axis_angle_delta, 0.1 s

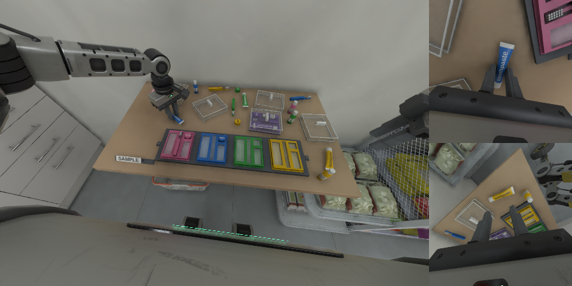R 366 -377 137, 7 16 -98, -91 42 0, 36. L 506 225 8, 0 0 -100, -82 57 1, 19. Base. Head 7 56. Camera 110 8 432, 55 7 -83, 12 -99 0

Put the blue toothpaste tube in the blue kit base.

right position: 0.0 0.0 0.0
left position: 0.0 0.0 0.6; rotation: 0.00 0.00 1.00 0.5; gripper: 1.8
base: 0.0 0.0 0.0
